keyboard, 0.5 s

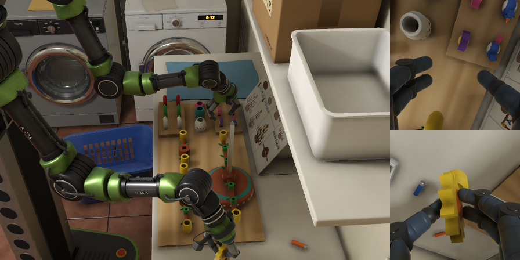R 72 1061 723, 12 99 11, -71 0 71, 11, tips 0 -16 146, 12 11 146, -12 14 145. L 99 1113 1363, -7 98 18, 97 2 26, 51, tips 0 35 145, 12 -34 146, -12 -34 147. Base. Camera 1233, 0 66 75, 100 0 0

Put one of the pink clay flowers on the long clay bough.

R> x11 L> d3 f22 w65 i9 q1 j2
